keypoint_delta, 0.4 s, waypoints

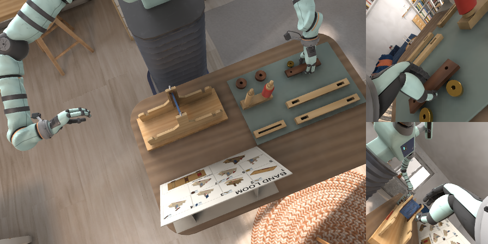R -433 865 307, 66 70 26, 66 -71 25, 30, tips 12 18 104, 18 61 105, 3 61 105. L 400 1090 575, 0 100 0, -31 0 95, 28, tips 13 -19 104, 17 -59 105, 3 -59 105. Base. Camera 1117, -10 95 30, 99 10 0

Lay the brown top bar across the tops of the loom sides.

R500500500497503500503496502t501500500i500500500m500501500 L430384472515501489488501513t501490498i500505499m500504499 B500500500
